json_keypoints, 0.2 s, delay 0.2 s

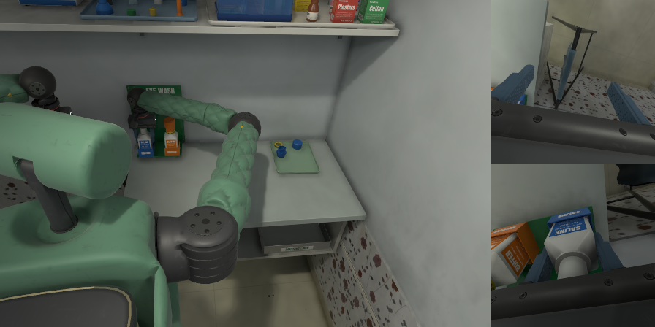R 910 -43 90, -1 0 -100, 6 100 0, 56. L 578 171 323, 0 0 -100, 0 100 0, 110. Camera -353 -207 957, 75 -19 -63, -19 -98 6
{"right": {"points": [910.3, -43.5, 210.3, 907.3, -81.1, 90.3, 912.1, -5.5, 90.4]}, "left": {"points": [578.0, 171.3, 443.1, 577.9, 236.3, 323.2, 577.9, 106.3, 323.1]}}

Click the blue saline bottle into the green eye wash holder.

{"right": {"points": [909.8, -43.8, 197.1, 906.7, -75.7, 77.1, 910.7, -12.0, 77.0]}, "left": {"points": [578.8, 171.2, 442.7, 578.6, 236.2, 322.7, 578.6, 106.2, 322.7]}}
